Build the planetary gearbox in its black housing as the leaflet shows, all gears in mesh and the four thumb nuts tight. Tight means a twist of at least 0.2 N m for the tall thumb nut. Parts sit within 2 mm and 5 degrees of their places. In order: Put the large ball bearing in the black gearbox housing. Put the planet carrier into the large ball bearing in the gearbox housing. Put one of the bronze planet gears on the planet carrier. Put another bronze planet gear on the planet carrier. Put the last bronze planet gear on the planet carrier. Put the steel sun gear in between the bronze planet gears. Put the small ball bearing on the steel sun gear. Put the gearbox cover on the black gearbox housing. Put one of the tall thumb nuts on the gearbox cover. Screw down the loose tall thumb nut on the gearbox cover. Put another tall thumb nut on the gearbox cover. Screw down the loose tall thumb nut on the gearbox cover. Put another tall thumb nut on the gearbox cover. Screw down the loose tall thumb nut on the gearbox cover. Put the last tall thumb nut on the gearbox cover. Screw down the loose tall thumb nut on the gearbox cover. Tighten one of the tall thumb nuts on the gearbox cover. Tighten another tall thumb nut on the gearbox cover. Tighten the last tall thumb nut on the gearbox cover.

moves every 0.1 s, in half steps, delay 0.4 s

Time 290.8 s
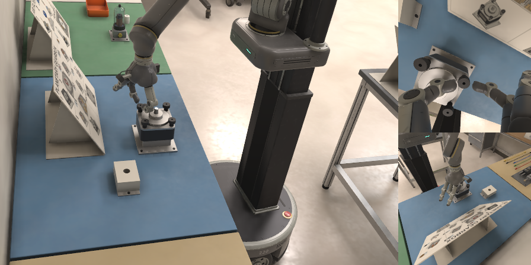C536 R473729595500600500440500580030t500472658i530622659m500526660r470623658e532581591

R500500500500508498500
R500500500500508500500t500503500i500503497m500495500
R500500500500506502500t500503500m500495500
R500500500500506500500
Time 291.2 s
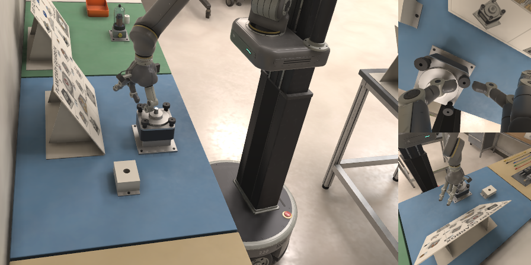C536 R473729595500600500440500580028t500473658i530622660m500524660r470624657e533581591

R500500500500508500500t500499500m500499500
R500500500500508500500t500505497i500502498m500491495r500497503
R500500500500512500500t500510494i500498501m500482490r500494505
R500500500500520500500t500509495i500496503m500484491r500493506
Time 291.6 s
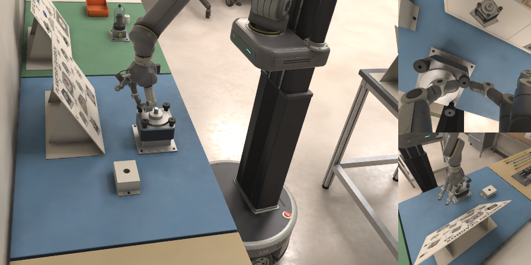C536 R473729595500600500444500583019t500477658i530621660m500519660r470624657e533581590

R500500500500526500500t500511494i500496503m500481490r500492506
R500500500500528500500t500512494i500498501r500492506
R500500500500530500500i500499500m500480489r500492506
R502500500500530500500t500513493r500492505
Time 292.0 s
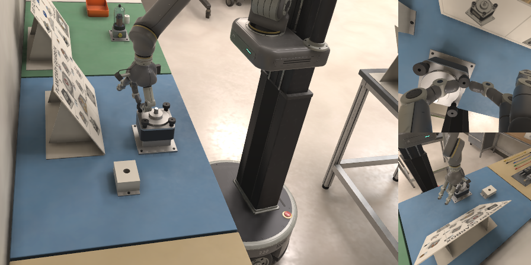C536 R473729595500600500452500588019t500477658i530617663m500519660r470621660e533581589

R502500500500530500500i500502498m500479488r500492505
R500500500500530500500t500514492r500492505
R500500500500530500500i500504497m500478488r500492505
R500500500500532500500i500504497m500477487r500493504
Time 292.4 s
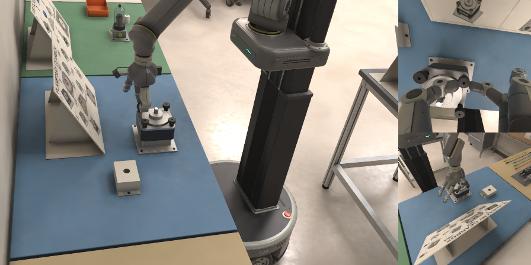C536 R473729595500600500474500597018t500477658i530607671m500518660r470611668e535583586

R502502500500532500500t500515491i500504497m500476486
R500502500502530500500
R500502502502530500500t500516490i500504497m500475485r500497501
R500502502500532500500
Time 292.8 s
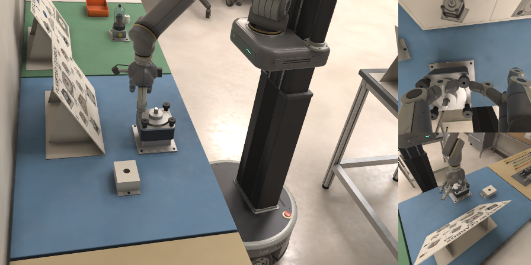C536 R473729595500600500493500600018t500477659i530606672m500519660r470602673e536584584

R500500502500532500500i500504497r500496501
R500500502500530500500
R500500500500530500500
R500500502500530500500
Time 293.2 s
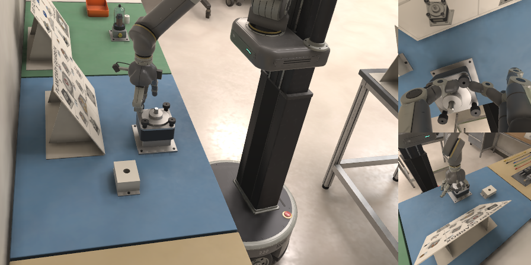C536 R474729595500600500516500599018t500477659i530604673m500519660r470598675e538586582

R500502502502530502500
R500502502502520500500
R502502500500508500500
hold
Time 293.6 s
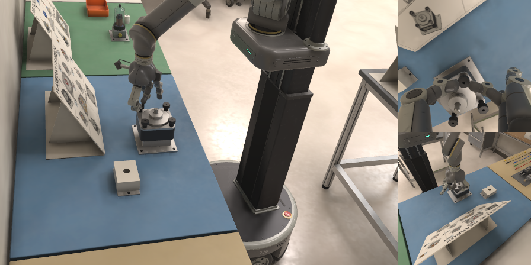C536 R474729595500600500538500593018t500477659i530602674m500518660r470595676e540588579

hold
R500502502500504500500t500513493i500505497m500481489
R500502502500508500500t500505498i500502499m500493497
R500502502500510500500t500499500i500501500m500501500
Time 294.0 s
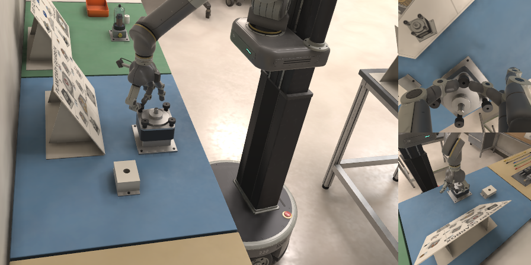C536 R473729595500600500547500588018t500477659i530602674m500518660r470595676e541589578

R502502500500500500500t500498500m500502500
R500502500500456498500t500496500m500504500
R500500502500412498500t500495500i500498501m500505500
R497500504500398500500i500511493m500506500r500513493
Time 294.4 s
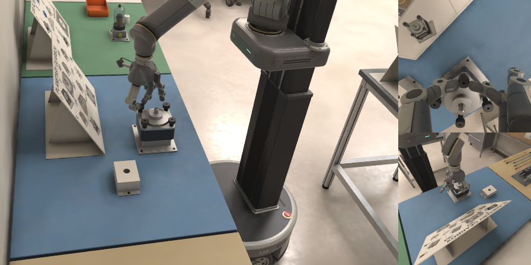C536 R473729595500600500551500586019t500476659i530603673m500518660r470595676e541590577

R498498500500398500500t500498499i500513491r500517491
R498498498500400500500i500512492r500522488
R498500498500408500500i500509493r500514491
R500500500500444500500i500510492r500512491
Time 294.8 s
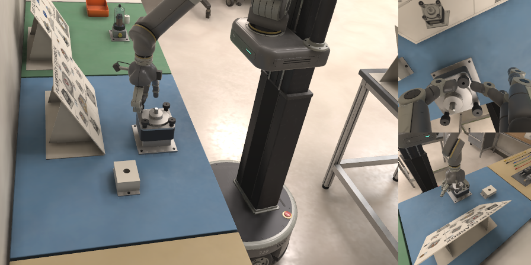C536 R473729595500600500509500600026t500473659i530602674m500522660r470595676e538587581

R500498500i500506495
Rt500501500r500504497
Ri500505496r500503497
Rt500505500m500495499r500506495
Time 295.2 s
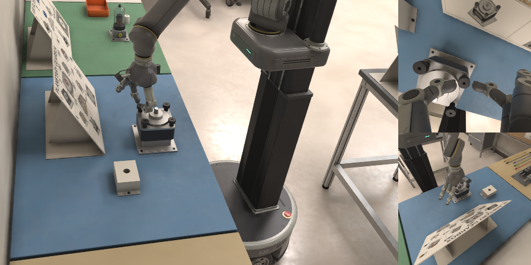C536 R473729595500600500442500581031t500472658i530616664m500526661r470617663e533581590

R500500500500504500500t500505500
R500500500500506500500m500495500
R500500500500506500500t500503500m500495500
R500500502500506500500t500503500m500495500
